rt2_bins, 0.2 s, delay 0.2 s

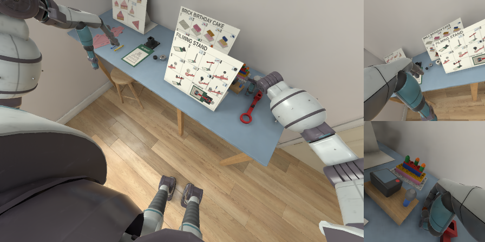R 805 -249 -2, 3 8 -100, 97 -25 1, 1, tips 24 41 133, 27 71 135, 9 54 87. L 493 449 347, 0 0 -100, -100 0 0, 119, tips 21 14 152, 30 -130 154, 6 -130 154. Base. Camera 163 19 677, 39 13 -91, 31 -95 0

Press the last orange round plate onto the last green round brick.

0 128 128 144 128 128 128 255 128 128 128 128 128 128 128 128 127 128 128 128 128 128 128 0 128 128 128 128 128 128 128 128 128 128 128 128
